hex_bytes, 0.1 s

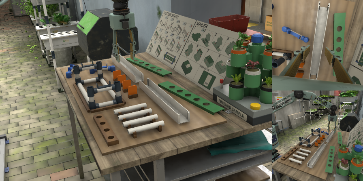R -99 529 1726, 0 100 0, 94 0 35, 72. Base. Camera 628, -3 39 92, 100 7 0

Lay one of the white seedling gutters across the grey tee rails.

80180188980080080096F800800800
